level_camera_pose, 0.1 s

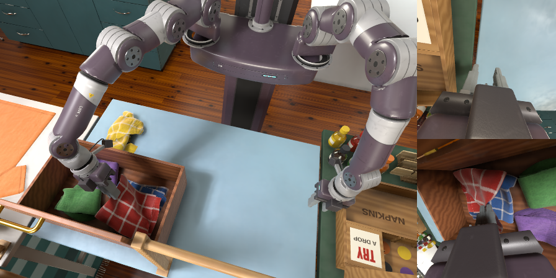R -279 742 282, 33 91 -23, -91 38 19, 3. L 361 789 268, -9 100 2, -96 -10 27, 36. Base. Camera 1657, 1 84 55, 100 -1 0
R430685321533591477409538519003 L590697317491600502404490527036 B500500500

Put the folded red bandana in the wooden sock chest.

R428691321532592476409537520003
